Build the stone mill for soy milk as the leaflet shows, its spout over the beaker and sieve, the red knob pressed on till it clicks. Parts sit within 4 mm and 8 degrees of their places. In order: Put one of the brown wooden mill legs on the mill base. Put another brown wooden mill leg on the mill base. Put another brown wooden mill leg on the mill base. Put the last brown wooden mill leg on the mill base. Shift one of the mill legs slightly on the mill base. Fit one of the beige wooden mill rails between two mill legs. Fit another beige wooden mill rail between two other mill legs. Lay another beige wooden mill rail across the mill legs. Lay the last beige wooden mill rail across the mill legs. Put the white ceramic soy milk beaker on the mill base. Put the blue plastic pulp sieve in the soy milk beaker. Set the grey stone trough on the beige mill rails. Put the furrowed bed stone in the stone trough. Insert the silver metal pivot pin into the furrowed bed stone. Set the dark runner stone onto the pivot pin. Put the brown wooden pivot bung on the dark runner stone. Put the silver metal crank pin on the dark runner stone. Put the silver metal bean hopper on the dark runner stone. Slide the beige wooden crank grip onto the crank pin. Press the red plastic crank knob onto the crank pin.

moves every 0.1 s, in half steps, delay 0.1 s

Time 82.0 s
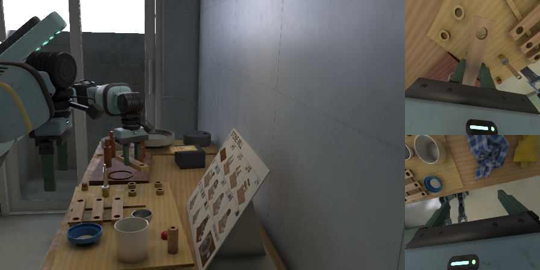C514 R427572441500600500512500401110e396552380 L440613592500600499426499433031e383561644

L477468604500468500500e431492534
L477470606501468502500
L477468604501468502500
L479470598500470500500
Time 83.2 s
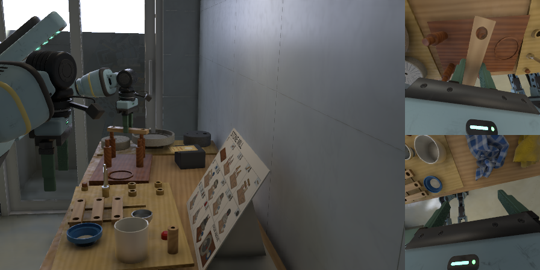C514 R427572441500600500512500401110e396552380 L424600656499600498484498401031e350562657

L482500588500466500500e490496499
L485500571502476501500e496500501
L488504553502488501500e499498498
L493512529e498500501
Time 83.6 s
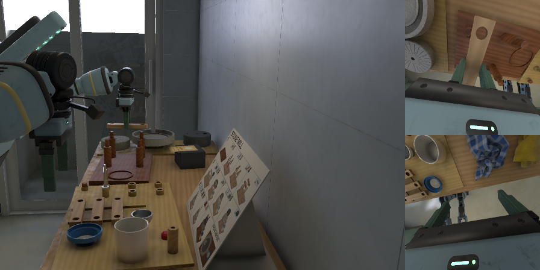C514 R427572441500600500512500401110e396552380 L420600674499600498507498400031e348562657

L498518512
L499514502
hold
hold
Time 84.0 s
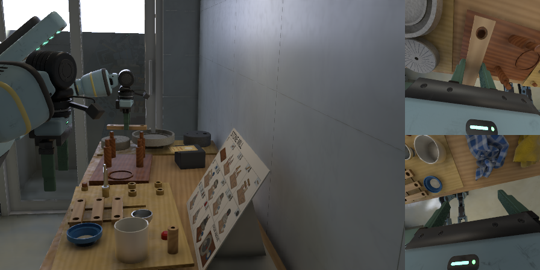C514 R427572441500600500512500401110e396552380 L419603679499600498509499400031e348563657

hold
L501502498
L501504498
L499508496
L498508493
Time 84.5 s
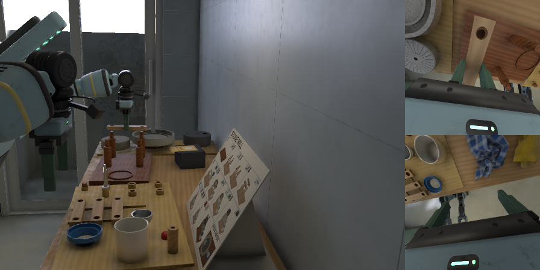C514 R427572441500600500512500401110e396552380 L419604678499600498509499400031e347563657

L499510496
L501510498498500499500
L500510500
L500510500
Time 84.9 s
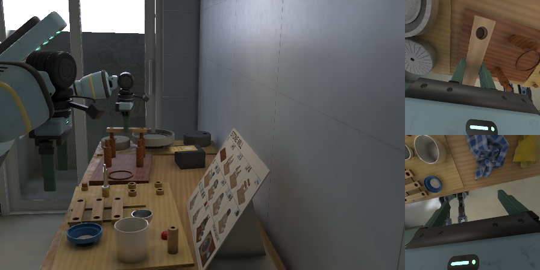C514 R427572441500600500512500401110e396552380 L419606677499600498509498400031e347563657

L500512500
L500512500
L500510500
L500510500
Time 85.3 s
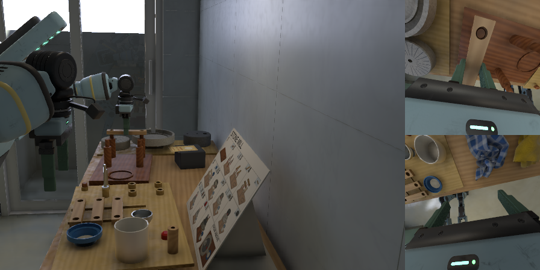C514 R427572441500600500512500401110e396552380 L419608677499600498509498400031e346564657

L500512500
L498512499
L500510500
L500510500
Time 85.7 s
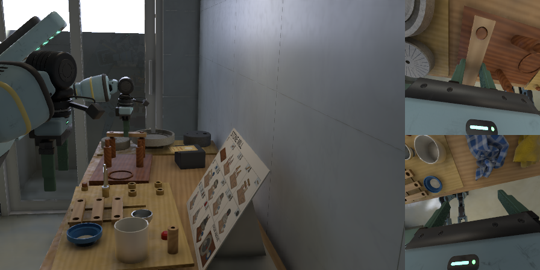C514 R427572441500600500512500401110e396552380 L418611677499600498509498400031e346565657

L501510498
L500512500
L500510500
L500510500
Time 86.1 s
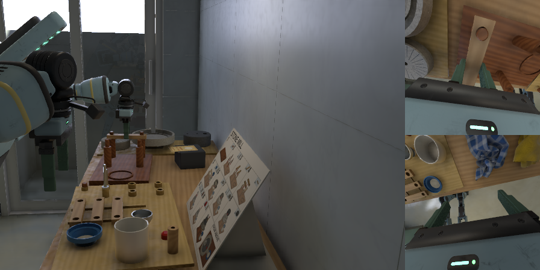C514 R427572441500600500512500401110e396552380 L419613677499600498509498400031e346565657

hold
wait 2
L500500500500500500500
hold
hold
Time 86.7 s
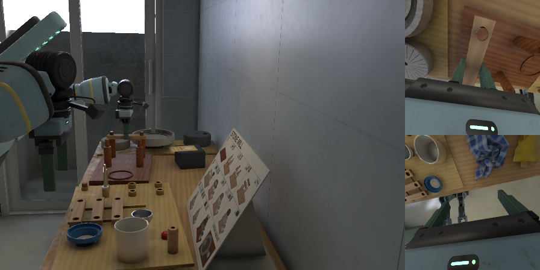C514 R427572441500600500512500401110e396552380 L419613677500600499509499400031e345565657

hold
L502500501500500500515
L502502501500500500513
hold
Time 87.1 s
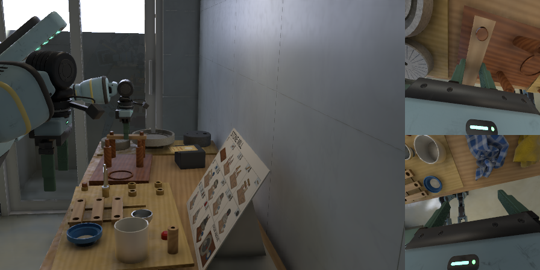C514 R427572441500600500512500401110e396552380 L419613678500600499509499400037e346565657

hold
L498496499
L498486499499502502500
L500472494
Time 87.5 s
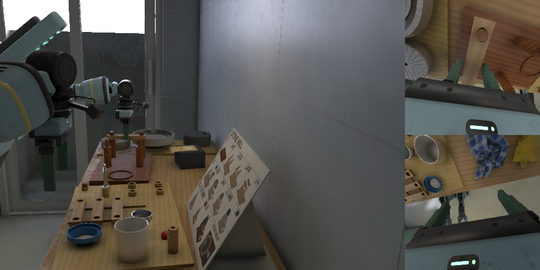C514 R427572441500600500512500401110e396552380 L419613677500600499509499400044e346565657

L503458482500504500500
L505454464500510500500
L507468435500520500500
L510486411500528500500
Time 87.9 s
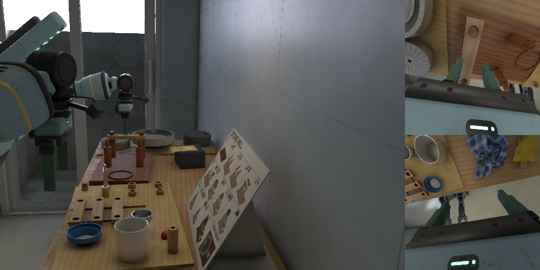C514 R427572441500600500512500401110e396552380 L419606673499600498505498400044e346564657

L510496397500530500500
L512498391500532500500
L513498389499534502500
Re500500500 L513498389499534502500e531488495
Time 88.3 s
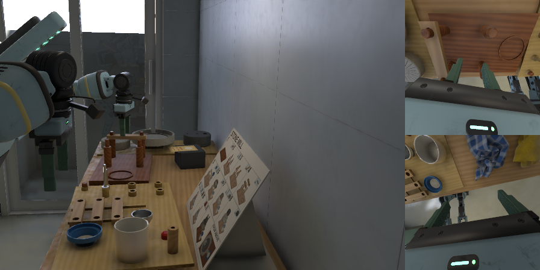C514 R427572441500600500512500401110e396552380 L422603652499600499483499402044e347564657

L512498391498532499500e536486492
L512496391498532499500e543486490
L513498389500534500500e550488488
L514498391500534500500e557488484
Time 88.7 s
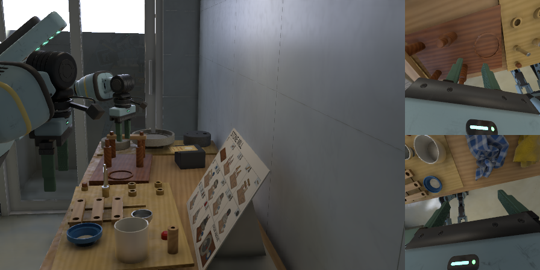C514 R427572441500600500512500401110e396552380 L425603629499600499459499409044e355561656

L514498391498532499500e563486477
L514498391498532499500e566486474
L512498391500534500500e570486469
L513498389500534500500e574484462
